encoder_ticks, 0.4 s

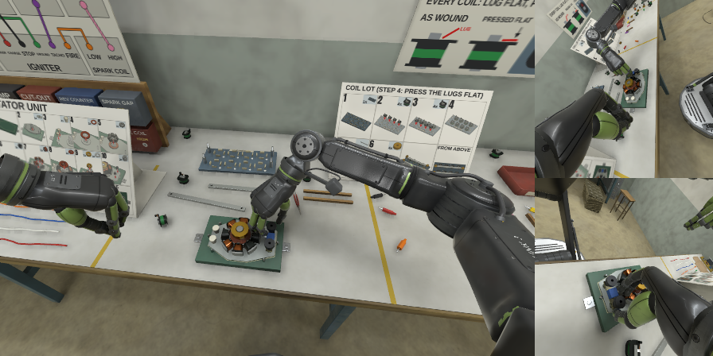R joints 67 30 -74 87 104 -77 -69, 431 -49 865, 1 1 -100, -49 87 0, 33, tips 16 23 124, 24 70 125, 7 71 125, -10 39 65, -22 39 59. L joints 76 81 -67 123 110 -66 -29, 360 247 1006, -1 0 -100, -35 93 0, 0, tips 16 -46 123, 24 -50 126, 6 -47 124, -10 -42 58, -22 -41 53. Torso joints 406. Base. Head -6 46. Camera 103 -7 1376, 69 -7 -72, -10 -100 0
2808,2388,1202,3035,3230,1174,1263,33,16,23,124,24,70,125,7,71,125,-10,39,65,-22,39,59,2916,2966,1284,3453,3304,1294,1720,0,16,-46,123,24,-50,126,6,-47,124,-10,-42,58,-22,-41,53,406,0,0,2048,1984,2569

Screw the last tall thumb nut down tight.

2823,2332,1196,2956,3259,1065,1097,23,15,24,125,24,63,125,7,62,125,-10,40,65,-21,39,59,2916,2966,1285,3454,3305,1294,1720,0,16,-52,121,23,-46,123,6,-45,123,-10,-42,57,-22,-41,53,406,0,0,2048,1984,2570
